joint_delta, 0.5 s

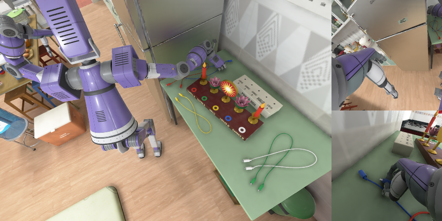R joints 44 56 11 50 5 -88 126, 304 -773 -5, 17 -35 -92, -90 -44 0, 1, tips 17 34 105, 20 57 108, 6 44 70, -10 40 62. L joints 127 67 -22 130 124 -111 42, 267 218 429, 0 0 -100, -82 57 0, 96, tips 15 12 123, 21 -106 124, 4 -106 125, -13 -107 122. Torso joints 394. Base. Camera -556 -434 924, 51 11 -85, -8 -98 -17

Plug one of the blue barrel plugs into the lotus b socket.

R500501500501500499499499t502513494i501487493m500500494r500501496 L500499500500500500501500 B500500500
